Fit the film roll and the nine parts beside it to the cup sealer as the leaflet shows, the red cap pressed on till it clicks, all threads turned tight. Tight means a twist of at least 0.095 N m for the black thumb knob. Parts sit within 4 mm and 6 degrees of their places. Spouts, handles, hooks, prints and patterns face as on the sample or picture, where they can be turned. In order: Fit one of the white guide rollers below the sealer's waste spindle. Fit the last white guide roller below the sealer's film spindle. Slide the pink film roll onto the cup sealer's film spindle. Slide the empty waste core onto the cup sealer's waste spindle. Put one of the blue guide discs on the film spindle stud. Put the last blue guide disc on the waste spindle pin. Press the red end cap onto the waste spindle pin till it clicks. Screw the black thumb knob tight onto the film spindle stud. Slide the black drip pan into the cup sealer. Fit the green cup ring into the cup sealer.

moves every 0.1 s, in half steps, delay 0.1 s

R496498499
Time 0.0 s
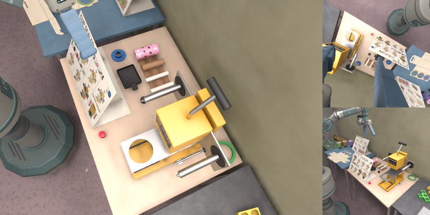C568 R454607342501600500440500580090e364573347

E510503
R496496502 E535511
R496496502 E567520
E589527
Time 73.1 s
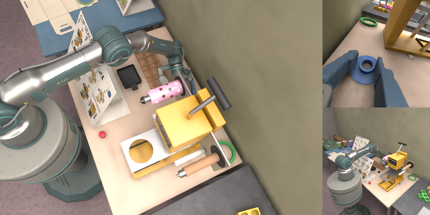C568 R548746359527550418405500468047e469656368

hold
hold
hold
R499492497
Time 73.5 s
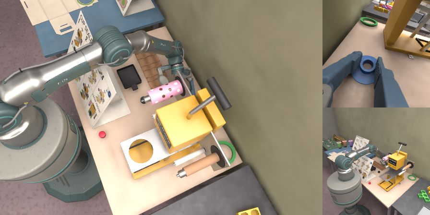C568 R548746359527550418405500468037e469656368

R499486497
R498478499
R498476499
R498480499
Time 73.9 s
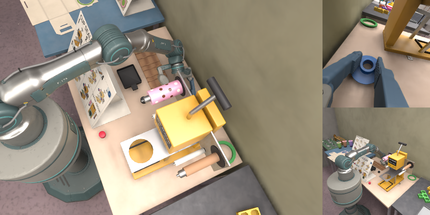C568 R548744359528550418405500468037e469654368

hold
hold
R498496499
hold
R498494499
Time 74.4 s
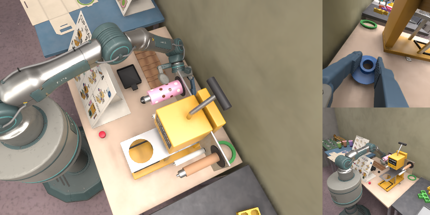C568 R548742359527550418405500468037e469652368

R498484499
R500470500
R500446500
R500430500
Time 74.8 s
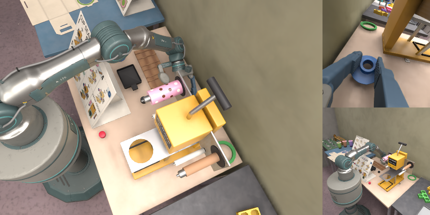C568 R548739359528550418405500468037e468650368

R498434499
R495452496
R495476496
hold
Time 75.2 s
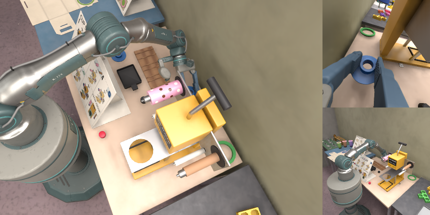C568 R548728359528550418405500468037e467640367

hold
hold
hold
B499503500
B494510500
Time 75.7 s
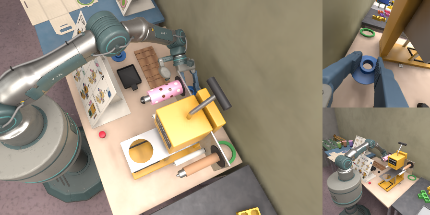C568 R548727359527550418405500468037e467639367

B488521500
B482533500
B477544500
B472552500
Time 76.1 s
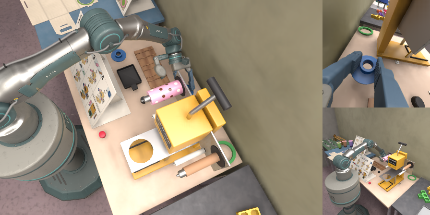C568 R541728362527550418405500468037e460639371

B468557500
R498496499500498500500 B467560501
B467561501
B468559501
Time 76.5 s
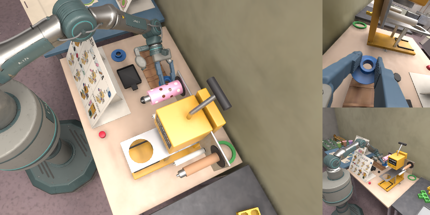C568 R518727373528550418405500468037e437639382

R498498499 B470554500
B474547500
B479539500
B484528500
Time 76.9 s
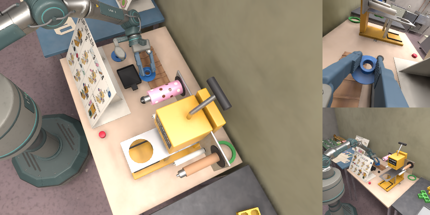C568 R495727384528550418405500467037e414639392

B491516500
hold
hold
hold
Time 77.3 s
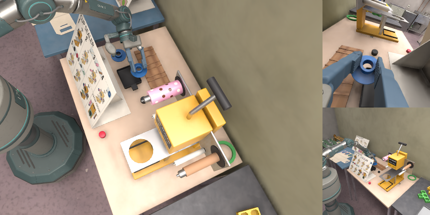C568 R486727388528550418406500467037e406639396

hold
hold
hold
hold
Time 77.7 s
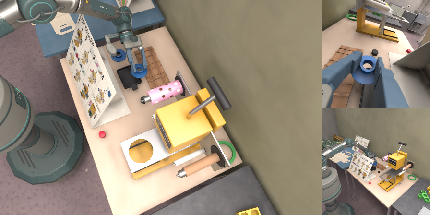C568 R487727388528550418405500467037e406639396

R499490496504504499500
R501480490510508497500
R505464480519514494500
R506452473525520493500
R510442467529522492500
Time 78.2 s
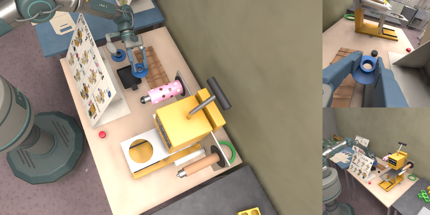C568 R488724386525554420404504472037e407635394

R509442467530524491500
R507442467531524491500
R505442466532524491500
R501442466532524491500
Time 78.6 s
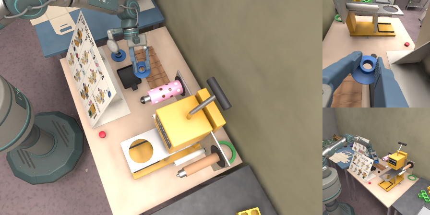C568 R490713379517569429401513490037e407621385

R497442464531524489500
R491444463531524490500
R488444459531524490500
R484448459532522488500
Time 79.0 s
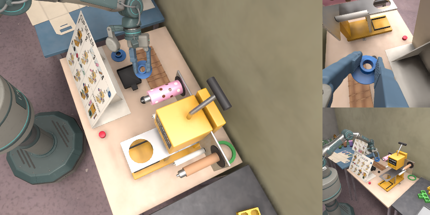C568 R490703372512582444403520510037e405606374

R484448459532522489500
R480450458532522488500
R480450458530522489500
R478452457530524488500
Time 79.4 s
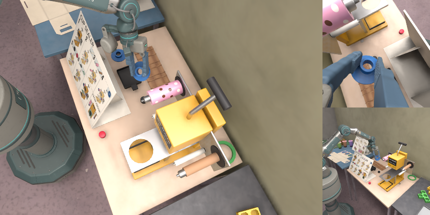C568 R488694365511591459407523527037e399592362

R478452457531524486500
R479454454531522486500
R479454454529522486500
R481456453529524487500
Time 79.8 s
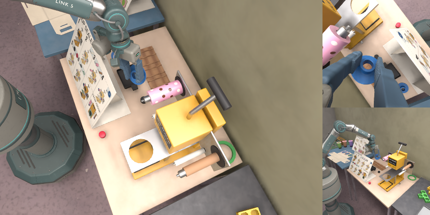C568 R483684355515597479416524549037e390580351

R482460452529524486500
R485466449529522486500
R489476447529524485500
R493488446528524487500
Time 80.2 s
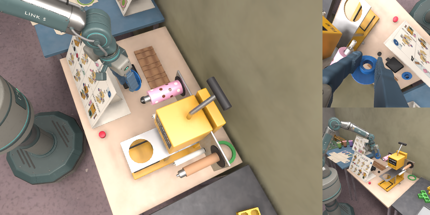C568 R480676345523597496427519566037e380572341

R496498446527524485500
R501512453528524485500
R507524461527526484500
R516538474527524486500
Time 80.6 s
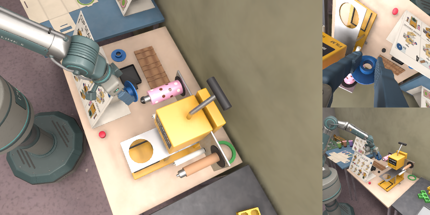C568 R480676334533594511441511580037e376569333

R525544486525524486500
R524536496519518488500
R518522501511512492500
R508508502505506496500
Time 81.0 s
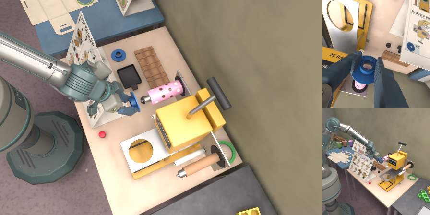C568 R485684330543588520455502589037e380572329

hold
hold
hold
hold
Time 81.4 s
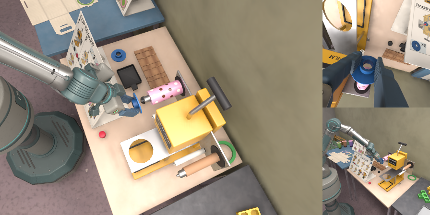C568 R486686331545587521458501591037e382573329

R496496503
hold
R496496503
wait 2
R506496505
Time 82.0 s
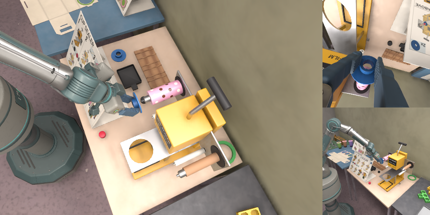C568 R486686331545587521458501591037e381573329

R515496509
R523496513
R523496513
R520496509500500500500
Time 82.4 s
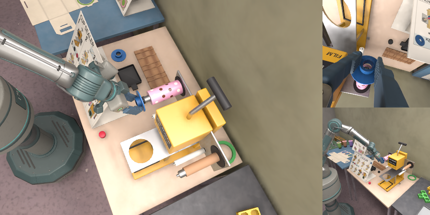C568 R490686333545587521458500591037e383574329

R516496508
R517496510
R517498510
R515498509
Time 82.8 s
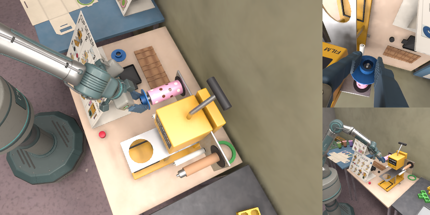C568 R494686335545587521458500591037e386576330

R513496506
hold
hold
R497496501
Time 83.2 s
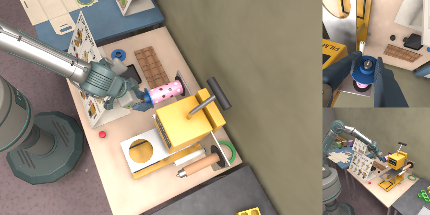C568 R497686336545587521458500591037e388578331

hold
hold
R497498501500500500510
hold
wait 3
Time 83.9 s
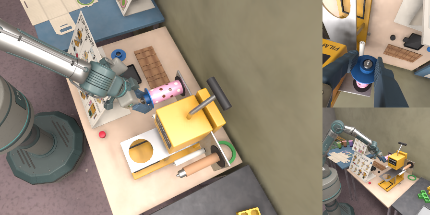C568 R497686336545587521458500591046e388578331

hold
R495496502
R493496506
R489488504
R483476499
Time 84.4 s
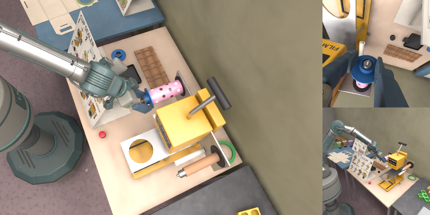C568 R497686336545587521458500591047e388578331

R470462503499498502507
R449458520497494505500
R436470547494490508500
R435490575492486512500
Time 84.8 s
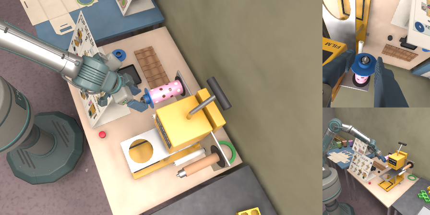C568 R491680338543588521456500590054e382573332

R449512595491484513500
R465530604491482516500
R480542604491482516500
R492548602490482515500
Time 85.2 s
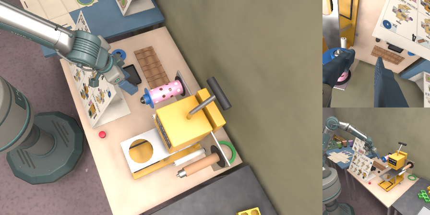C568 R481681355534592519447502585054e379571339

R497550601491482513500
R499552600491482513500
R497554599490482513500
R498556597491482511500
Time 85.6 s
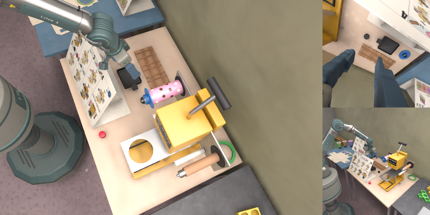C568 R480692375522596516437501578054e388578350

R495558594492482512500
R491562592492482512500
R485564589492484509500
R478568587491484508500
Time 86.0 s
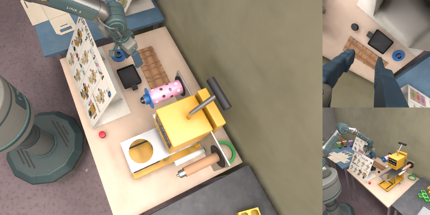C568 R480703392513598512429500570054e397589361

R469570582493482507500
R463572577492482506500
R453570573494482505500
R443568567494482505500
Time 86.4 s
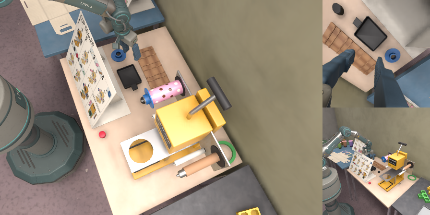C568 R475719411505600506420500560054e401600374

R432562563493480505500
R422552556492480503500
R428538543494482501500
R445524528498488501500
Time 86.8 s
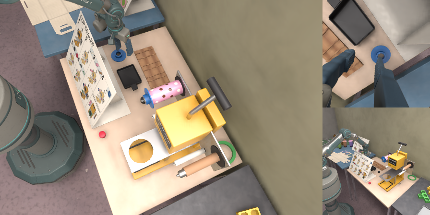C568 R462732424501600501413500549054e400607384

R467510515501494502500
R485502505
hold
R499498498500500500500
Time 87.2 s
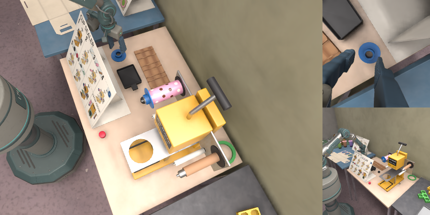C568 R455736429501600500410501543054e397607388

hold
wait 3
R500498496
hold
hold
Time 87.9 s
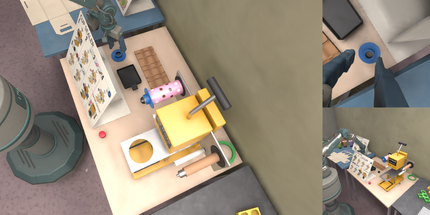C568 R455736428501600500410500543054e397607388

hold
R500510500
R501526502
R501544502
R503550501500498500500
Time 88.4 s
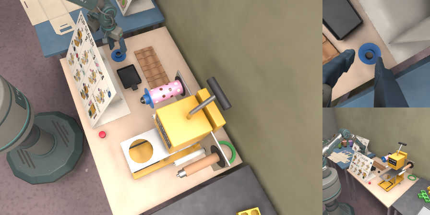C568 R455739428500600500410500543054e398609389

R500548500
R502536499
R502520499
R503510496
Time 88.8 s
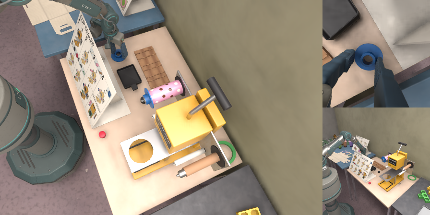C568 R456748429500600500409500543054e401616391

hold
hold
hold
R497498499500500500476
